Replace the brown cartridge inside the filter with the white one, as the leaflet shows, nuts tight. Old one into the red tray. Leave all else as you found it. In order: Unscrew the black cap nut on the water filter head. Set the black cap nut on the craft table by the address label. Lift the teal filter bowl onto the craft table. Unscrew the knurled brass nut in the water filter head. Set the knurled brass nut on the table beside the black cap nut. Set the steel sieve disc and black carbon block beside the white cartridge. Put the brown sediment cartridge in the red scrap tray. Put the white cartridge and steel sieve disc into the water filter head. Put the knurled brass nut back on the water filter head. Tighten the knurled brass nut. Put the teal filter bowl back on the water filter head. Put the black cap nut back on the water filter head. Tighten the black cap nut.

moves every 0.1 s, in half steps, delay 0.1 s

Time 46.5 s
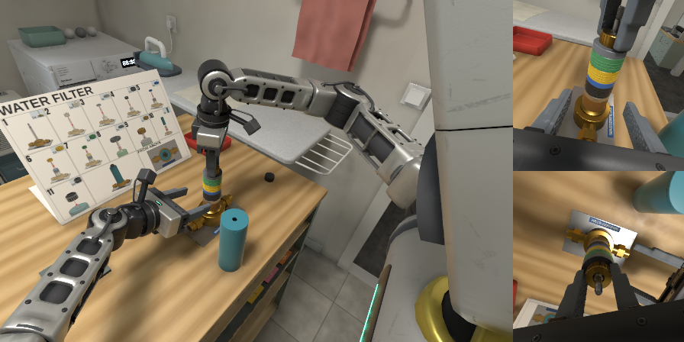C539 R488606372500600500515500401030e558562385 L480621362557534575580500440068e455587250

R500500500498380500500
R500500500498382500500
R500500500498382500500
R500500500498380500500
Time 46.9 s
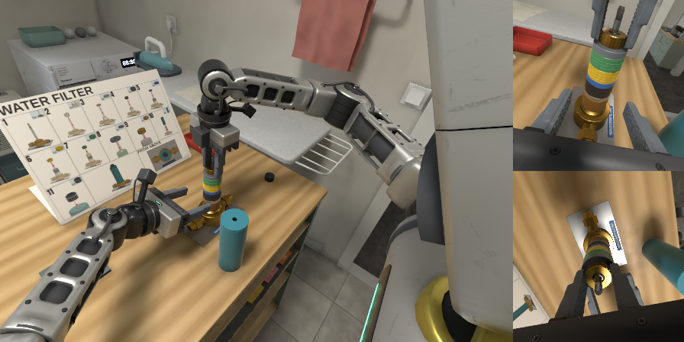C539 R488606372500600500586500449030e558562385 L480621362557534575580500440068e455587250

R500500500498380500500
R500500500498380500500
R500500500500380500500e502498500
R500500500500380500500
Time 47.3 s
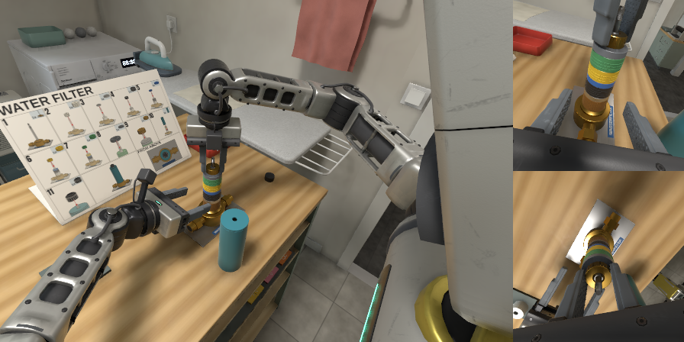C539 R488606372500600500594500535030e558563385 L480621362557534575580500440068e455587250

R500500500500382500500
R500500500500382500500
R500500500500380500500
R500500500500388500500
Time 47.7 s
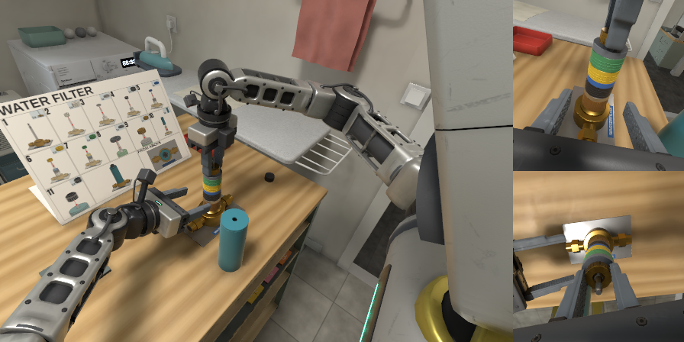C539 R488606372500600500542500591030e558563385 L480621362557534575580500440068e455587250

R500500500500430500500
R500500500500474500500
hold
hold
